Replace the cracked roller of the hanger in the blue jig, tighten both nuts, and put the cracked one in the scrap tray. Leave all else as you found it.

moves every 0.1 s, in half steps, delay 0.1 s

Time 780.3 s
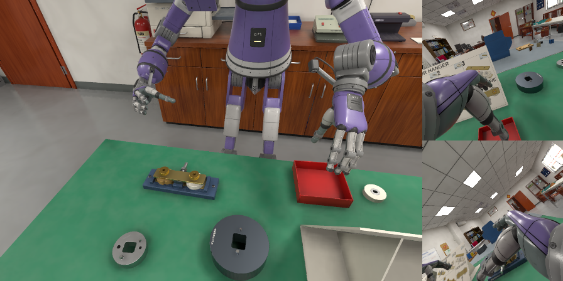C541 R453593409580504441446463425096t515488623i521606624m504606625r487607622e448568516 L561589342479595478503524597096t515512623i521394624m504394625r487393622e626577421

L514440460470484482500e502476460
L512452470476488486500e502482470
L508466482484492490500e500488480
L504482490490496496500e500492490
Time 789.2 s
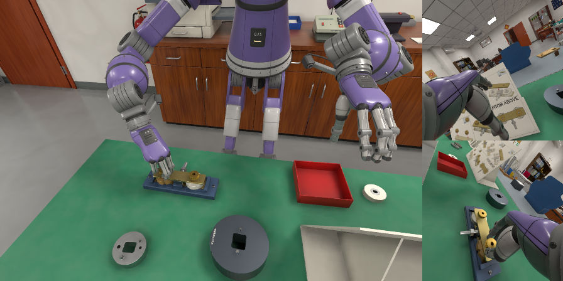C541 R460619359499600501574501432019t516530624i525562626m506564623r490541558e432562446 L564577334493590458498542591096t515512623i521394624m504394625r487393622e627572414

R496500496500392498500
R498500496500386500500
R500500496500382500500
R500500496502400500500e572450392
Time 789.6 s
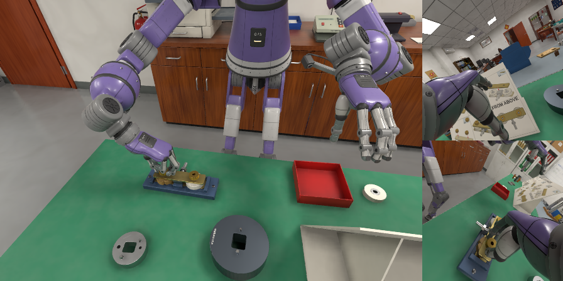C541 R460619359500600499600500505019t516530624i525562626m506565624r490542556e442557425 L564577334493590458498542591096t515512623i521394624m504394625r487393622e626572414

R500498498502442500500
R500498498500480502500
R500500498
hold
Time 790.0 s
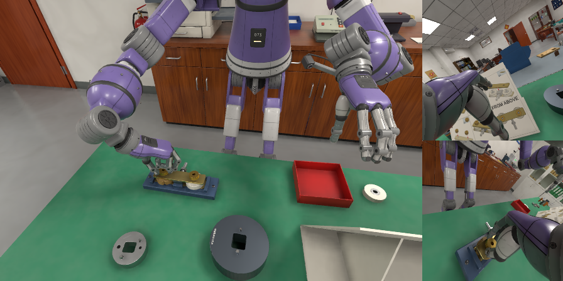C541 R460619359500600500595500531019t515530624i525562626m506565624r490542556e447553417 L564577334493590458498542591096t515512623i521394624m504394625r487393622e627572414

R500500498502502500500t501511497i498492498m500496499
R500498498500506500500t500502500i500499500m500499500
R500498498500510500500t500499500i500501500m500501500
R500500500500516500500t500499500i500501500m500501500
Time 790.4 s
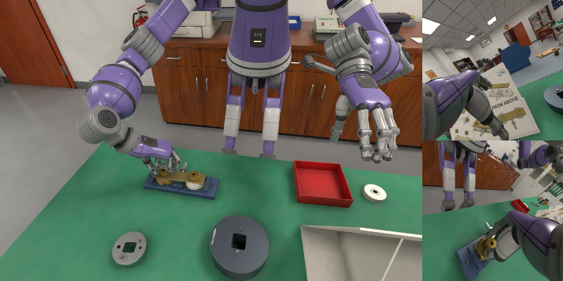C541 R460619359500600500596500527021t515529624i525564626m507566624r490542556e446554418 L564577334493590458498542591096t515512623i521394624m504394625r487393622e627572414

R500500500500536500500t500498500i500502500m500502500
R500502500500572502500t500498500i500502500m500502500
R498502500500600500500t500495500i499508499m500506500r500499503
R498500500498612500500i499508499m500505501r500499505e436522608
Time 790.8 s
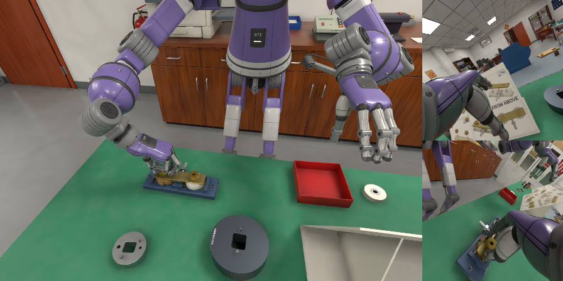C541 R460619359499600501598501481028t515526624i525567626m507569624r490542557e437559431 L564577334492590458498542591096t515512623i521394624m504394625r487393622e627572414

R500498500498612500500i498507499m500502501r500498506
R502500502498606498500i499501500r500499506
R502500502498596498500i500498500r500499505e482514564
R502500500498592500500r500500503
